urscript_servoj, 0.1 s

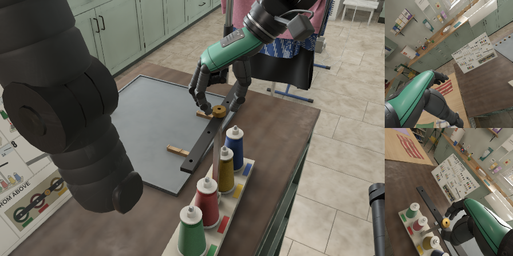R joints 106 23 -102 109 67 -63 73, 437 68 284, -1 3 -100, 93 38 1, 31, tips 15 24 124, 24 70 125, 6 70 125, -10 41 62, -22 39 57. L joints 86 65 -21 79 65 -115 -2, 415 501 564, 0 1 -100, -100 0 0, 96, tips 15 12 123, 21 -106 124, 4 -106 125, -13 -107 122, -28 -104 102. Torso joints 412. Base. Camera 316 548 621, 27 -74 -62, -94 -34 -1
servoj([1.8577, 0.4059, -1.7832, 1.9093, 1.1642, -1.1052, 1.2815]) # right
rq_move(173) # right
set_thumb([0.015, 0.024, 0.124]) # right
set_index([0.024, 0.070, 0.125]) # right
set_middle([0.006, 0.070, 0.125]) # right
set_ring([-0.010, 0.041, 0.062]) # right
set_little([-0.022, 0.039, 0.057]) # right
servoj([1.5005, 1.1285, -0.3598, 1.3783, 1.1397, -2.0112, -0.0368]) # left
rq_move(0) # left
set_thumb([0.015, 0.012, 0.123]) # left
set_index([0.021, -0.106, 0.124]) # left
set_middle([0.004, -0.106, 0.125]) # left
set_ring([-0.013, -0.107, 0.122]) # left
set_little([-0.028, -0.104, 0.102]) # left
set_torso([0.412])
set_base([0.000, 0.000, 0.0000])

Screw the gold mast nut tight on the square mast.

servoj([1.8152, 0.4852, -1.7686, 1.8404, 1.3934, -0.8543, 0.6613]) # right
rq_move(172) # right
set_index([0.023, 0.069, 0.125]) # right
set_ring([-0.010, 0.041, 0.065]) # right
set_little([-0.021, 0.039, 0.059]) # right
servoj([1.4930, 1.1325, -0.3573, 1.3800, 1.1426, -2.0073, -0.0378]) # left
set_torso([0.413])
